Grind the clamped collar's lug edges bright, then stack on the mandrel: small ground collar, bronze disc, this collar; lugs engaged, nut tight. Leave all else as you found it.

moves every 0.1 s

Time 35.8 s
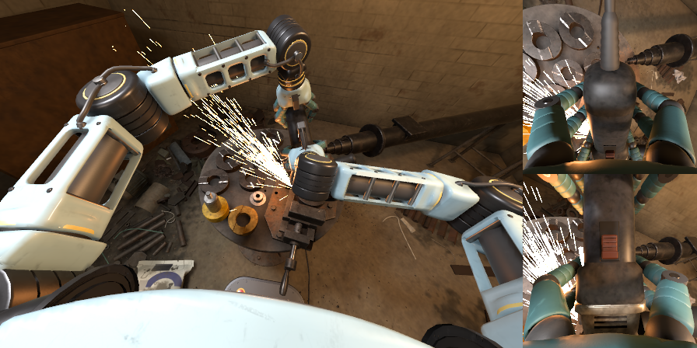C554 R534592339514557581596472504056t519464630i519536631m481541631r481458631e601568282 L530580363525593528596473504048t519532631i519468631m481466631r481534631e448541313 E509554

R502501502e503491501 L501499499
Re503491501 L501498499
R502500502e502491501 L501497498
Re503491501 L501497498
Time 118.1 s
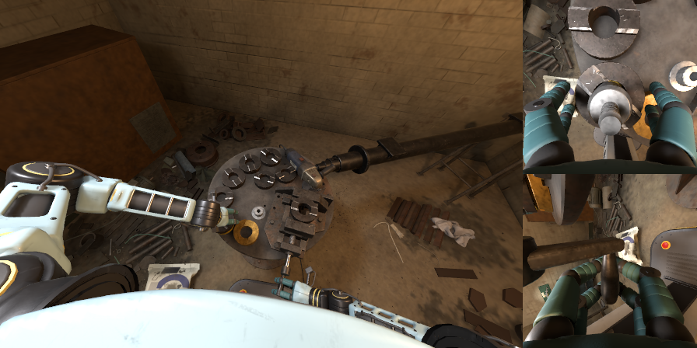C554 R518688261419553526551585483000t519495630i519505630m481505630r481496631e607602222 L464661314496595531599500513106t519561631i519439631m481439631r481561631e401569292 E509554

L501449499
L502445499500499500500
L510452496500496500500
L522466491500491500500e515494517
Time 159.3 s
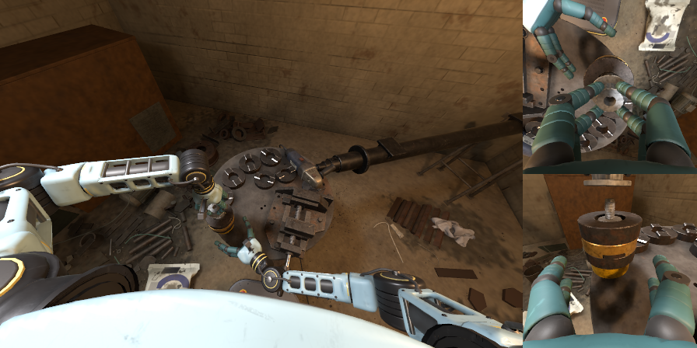C554 R477665302432526569571500570112t518434631i519566631m481566631r481434631e579612251 L464636315500600499400500496014t519515630i519485631m481484630r481515630e395566286 E509554

R489503512 L501506500501499500500
R482506520 L501510501
R477507523 L501512501
R478507522 L500511500
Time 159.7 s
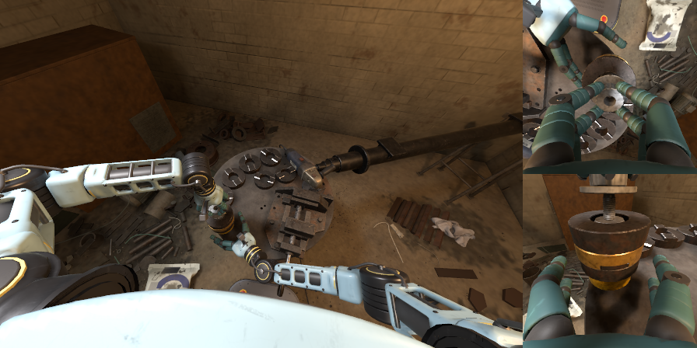C554 R471668308432525569571500570112t518434631i519566631m481566631r481434631e572612254 L464640316500600500400500496014t520515630i519485631m481484630r481515630e395567286 E509554

R481506519 L500510499
R484505517 L501510498
R486505515 L501510498
R489504511 L501508498
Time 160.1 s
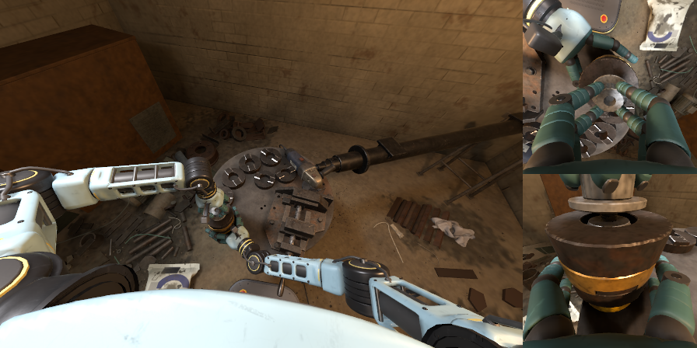C554 R465670315432525569571500570112t518434631i519566631m481566631r481434631e562611257 L464644315500600500400500496014t520515630i519485631m481484630r481515630e396569286 E509554

hold
hold
R501499499
hold
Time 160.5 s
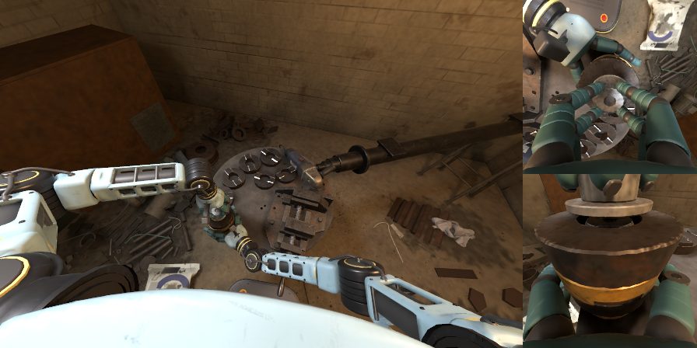C554 R464670316432526569571500570112t518434631i519566631m481566631r481434631e559611257 L464644316500600500400500496014t520515630i519485631m481484630r481515630e396569286 E509554

Lt498478489i501537476m501536477r501464478
Rt500505500i500495500m500495500r500505500 L500500498500512500500i501537476m501536477r501464478
L500501498500534501500i501537476m501536477r501464478
Rt500504500 L500501499500553501500i501537476m501536477r501464478
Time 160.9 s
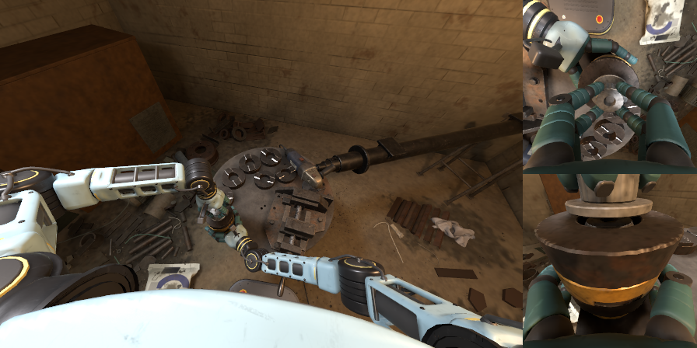C554 R464670316432526569571500570108t518438631i519562631m481562632r481438631e559611257 L464645316500600500402500517014t519515630i519485631m481484630r481515630e396569286 E509554

Rt500498500i500496500m500496500r500504500 L500501499500564501500i501537476m501536477r501464478e502494505
Ri500496500r500504500 L500501498500567501500i501537476m501536477r501464478
Ri500501500m500496500r500504500 L500501498500569501500i501537476m501536477r501464478
Rr500504500 L500501498500569501500i501537476m501536477r501464478
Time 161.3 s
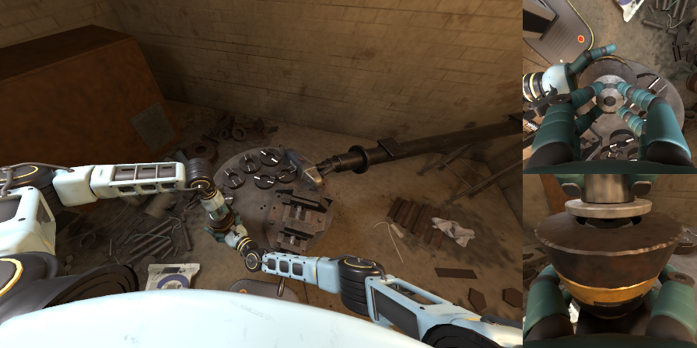C554 R464670316432526569571500570109t518436631i519561631m481557632r481443631e559611257 L464645316500600500443500582014t519515630i519485631m481484630r481515630e396567287 E509554

Rm500497500r500504500 L500500499500569501500i501537476m501536477r501464477
Rm500497500r500504500 L500500498500568501500i501537476m501536477r502464477
Rr500504500 L500500498500568501500i502537476m502536477r502464478e502493505
Rm500497500r500504500 L500500498500568501500i502537476m502536477r502464478
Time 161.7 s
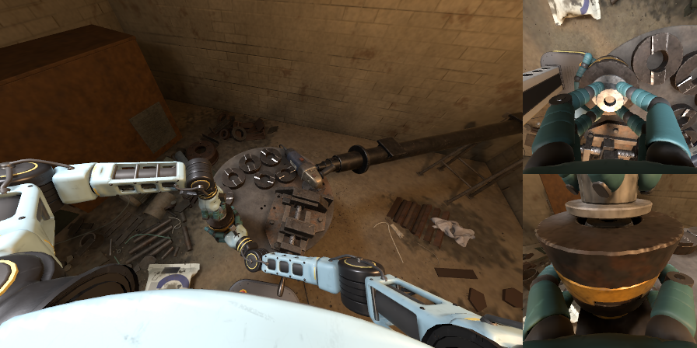C554 R464670316432526569571500570111t518436631i519562631m481554632r481448631e559611257 L464645315500600500531500595014t519515630i519485631m481485630r481515630e397565289 E509554

Rr500504500 L500500499500568501500i502537476m502536477r502464478
Rm500497500r500504500 L500500499500568500500i502537476m502536477r502464477
Rr500499500 L500500499500568500500i502537476m502536477r502464477
Rm500497500 L500500499501568500500i502537476m502536477r502464478e501493503
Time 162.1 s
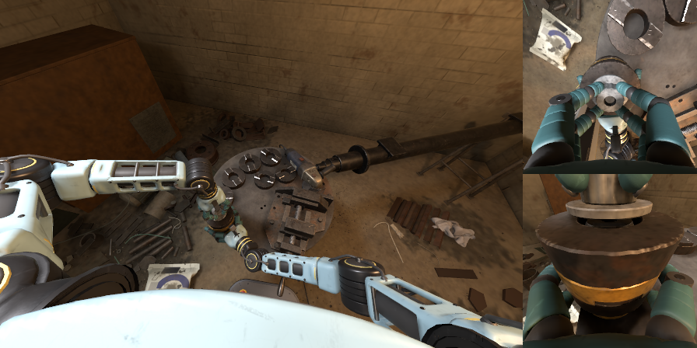C554 R464670316432526569571500570111t518436631i519562631m481552632r481449631e559611257 L464645316500600500586500552014t519515630i519485631m481485630r481515630e397564289 E509554

Rm500497500 L500500499501567501500i502537476m502536477r502464477
L500500498501567501500i502537476m502536476r502464477
Rt500505502i500492503m500493501r500508501 L500500499500567501500i502537476m502536476r502464477
Rt500518504i500472504m500475500r500527500 L500500499500568500500i502537476m502535477r502464478
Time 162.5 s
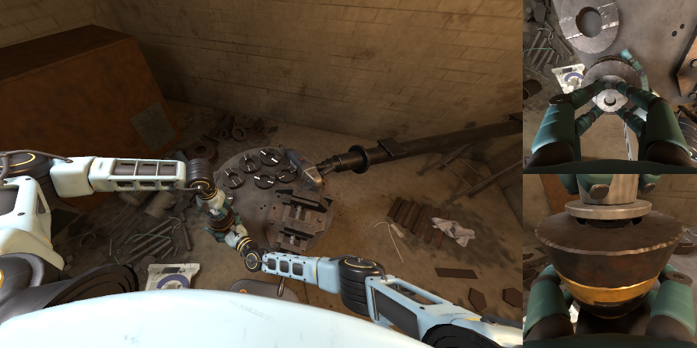C554 R464670316432526569571500570106t518438632i519560632m481550632r481449632e559611257 L464645315499600501597501474014t519515630i519485631m481485630r481515630e397561290 E509554

Rt500529504i500455500m500458494r500543494 L500500498500568500500i502537476m502535477r502464478e502494503
Rt500531503i500451498m500453491r500547491 L500500498500568500500i502537476m502535477r502464478
Ri500451497m500453490 L500500498500568500500i502537476m502535477r502464477
Rt500527502i500452498r500547491 L500500498500568500500i502537476m502535477r502464478
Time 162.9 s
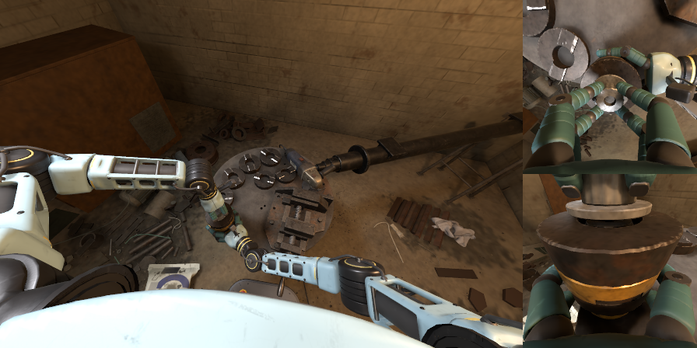C554 R464670316432526569572500570099t518442633i519558632m481548632r481451632e559611257 L464645315500600501548501412014t519515630i519485631m481485630r481515630e397560291 E509554

L500500498500568500500i502537476m502535477r502464478
L500500497500567501500i502537476m502535477r502465478e503492505
L500500497500567501500i502537476m502536477r502465478
L500500497500567501500i502537476m502536477r502465478
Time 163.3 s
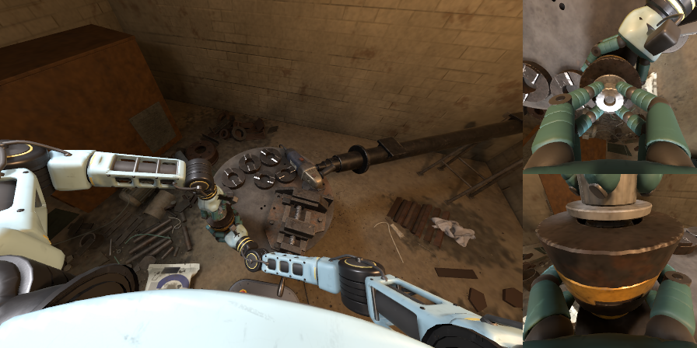C554 R464670316433526569572500570099t518443633i519558632m481548632r481451632e559611257 L464645315500600501470501405014t519515630i519485631m481484630r481515630e398557292 E509554

L500500497500568500500i502537476m502536477r502465478
L500500496500556500500i502537475m502536476r502465477
L500500496500534500500i502537475m502536476r502465477
Li502537476m502536476r502465478
